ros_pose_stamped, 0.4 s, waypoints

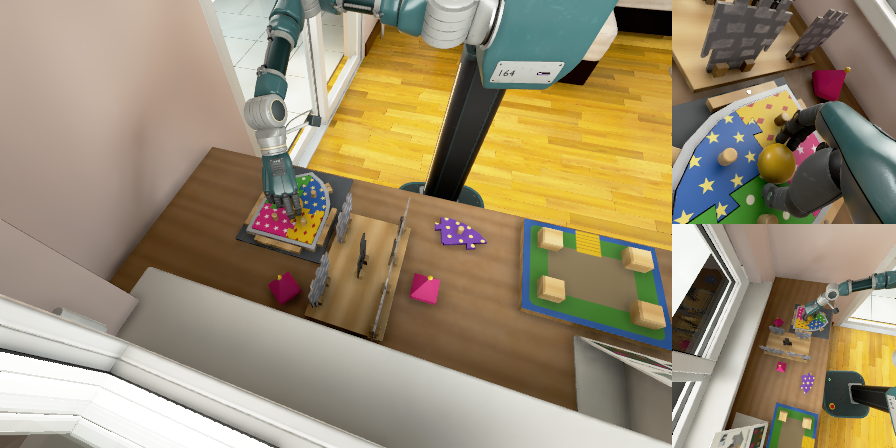R 350 -494 40, 0 0 -100, 95 31 0, 45, tips 15 17 124, 24 78 125, 7 78 125, -10 40 66, -21 39 59. Base. Camera 802 -299 669, -53 -11 -84, -12 99 -5
pose: {position: {x: 0.3502, y: -0.4942, z: 0.0402}, orientation: {x: -0.587, y: -0.810, z: 0.003, w: 0.000}}
gripper: {position: 0.0454}
thumb: {thumb_x: 0.0151, thumb_y: 0.0173, thumb_z: 0.1243}
index: {index_x: 0.0237, index_y: 0.0777, index_z: 0.1253}
middle: {middle_x: 0.0066, middle_y: 0.0778, middle_z: 0.1250}
ring: {ring_x: -0.0100, ring_y: 0.0403, ring_z: 0.0659}
little: {little_x: -0.0211, little_y: 0.0386, little_z: 0.0595}
base: {forward: 0.0000, left: 0.0000, turn_left: 0.000}

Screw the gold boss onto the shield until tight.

pose: {position: {x: 0.3509, y: -0.4930, z: 0.0393}, orientation: {x: -0.266, y: -0.964, z: 0.003, w: 0.000}}
gripper: {position: 0.0471}
thumb: {thumb_x: 0.0149, thumb_y: 0.0165, thumb_z: 0.1243}
index: {index_x: 0.0237, index_y: 0.0781, index_z: 0.1252}
middle: {middle_x: 0.0066, middle_y: 0.0773, middle_z: 0.1250}
ring: {ring_x: -0.0097, ring_y: 0.0405, ring_z: 0.0664}
little: {little_x: -0.0209, little_y: 0.0384, little_z: 0.0595}
base: {forward: -0.0003, left: 0.0002, turn_left: 0.000}
